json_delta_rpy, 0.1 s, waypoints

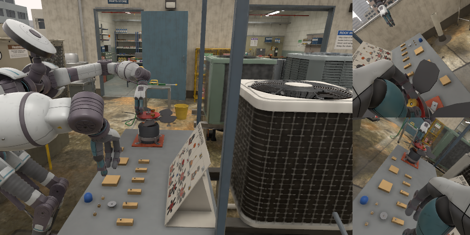R 601 -609 244, 0 0 -100, 30 95 0, 28, tips 21 34 153, 34 82 155, 9 82 154. L 669 143 213, 1 0 -100, 2 100 0, 14, tips 27 -41 153, 34 -77 154, 8 -74 153. Base. Camera 752 -1294 637, 10 94 -31, 99 -10 2

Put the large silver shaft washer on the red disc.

{"right": {"position": {"x": 0.1, "y": -0.6, "z": -0.7}, "rotation": {"roll": 0.1, "pitch": 0.0, "yaw": 0.0}, "thumb": {"thumb_x": -0.3, "thumb_y": 0.3, "thumb_z": -0.1}, "index": {"index_x": 0.7, "index_y": -0.4, "index_z": -0.7}}, "left": {"position": {"x": -1.0, "y": -1.9, "z": 0.4}, "rotation": {"roll": 0.4, "pitch": 0.5, "yaw": -15.0}, "grip": 0.01, "thumb": {"thumb_x": -3.9, "thumb_y": -23.5, "thumb_z": -8.5}, "index": {"index_x": -2.1, "index_y": 13.6, "index_z": -4.6}, "middle": {"middle_x": 0.2, "middle_y": 4.7, "middle_z": -1.8}}, "base": {"forward": 0.0, "left": -0.6, "turn_left": 0.0}}
